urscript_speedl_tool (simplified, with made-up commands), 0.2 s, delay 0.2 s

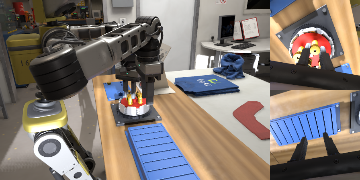R 34 266 596, 0 100 1, -23 -1 97, 40. L -29 364 845, 0 100 0, -89 0 46, 24. Base. Camera 468, -1 37 93, 100 2 0

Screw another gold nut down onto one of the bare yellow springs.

right: speedl(in_tool([0.000, 0.000, 0.000, 0.00, 0.00, 0.00]), a=5)
right: rq_move(161)
left: speedl(in_tool([0.001, 0.002, 0.001, 0.03, -0.01, 2.10]), a=5)
left: rq_move(254)
set_base([0.000, 0.000, 0.00])
